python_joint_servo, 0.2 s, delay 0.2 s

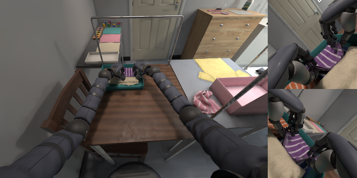R joints 47 9 -33 58 43 -31 -15, 771 -60 833, 44 24 -87, 76 42 50, 8, tips 15 35 124, 21 57 126, 4 59 125, -13 59 122, -28 59 109. L joints 42 0 -21 61 24 -35 -10, 767 40 832, 46 -20 -86, -79 35 -50, 12, tips 15 -33 124, 21 -60 126, 4 -61 126, -12 -58 122, -28 -61 109. Torso joints 638. Base. Head -4 48. Camera 129 -6 1347, 67 -5 -74, -7 -100 0
right.servo_j([0.827, 0.166, -0.569, 1.015, 0.754, -0.538, -0.259])
right.gripper.move(0.008)
right.move_thumb(0.015, 0.035, 0.124)
right.move_index(0.021, 0.057, 0.126)
right.move_middle(0.004, 0.059, 0.125)
right.move_ring(-0.013, 0.059, 0.122)
right.move_little(-0.028, 0.059, 0.109)
left.servo_j([0.741, 0.007, -0.358, 1.067, 0.413, -0.604, -0.176])
left.gripper.move(0.012)
left.move_thumb(0.015, -0.033, 0.124)
left.move_index(0.021, -0.060, 0.126)
left.move_middle(0.004, -0.061, 0.126)
left.move_ring(-0.012, -0.058, 0.122)
left.move_little(-0.028, -0.061, 0.109)
torso.move(0.638)
base.move(0.000, 0.000, 0.000)
head.move(-0.071, 0.839)

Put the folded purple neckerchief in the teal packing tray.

right.servo_j([0.795, 0.179, -0.557, 1.095, 0.699, -0.574, -0.204])
right.gripper.move(0.024)
right.move_thumb(0.015, 0.027, 0.124)
right.move_index(0.021, 0.066, 0.125)
right.move_middle(0.004, 0.066, 0.125)
right.move_ring(-0.013, 0.067, 0.122)
right.move_little(-0.028, 0.068, 0.109)
left.servo_j([0.718, 0.038, -0.396, 1.147, 0.393, -0.638, -0.106])
left.gripper.move(0.024)
left.move_thumb(0.015, -0.027, 0.124)
left.move_index(0.021, -0.065, 0.125)
left.move_middle(0.004, -0.067, 0.126)
left.move_ring(-0.012, -0.066, 0.122)
left.move_little(-0.028, -0.068, 0.110)
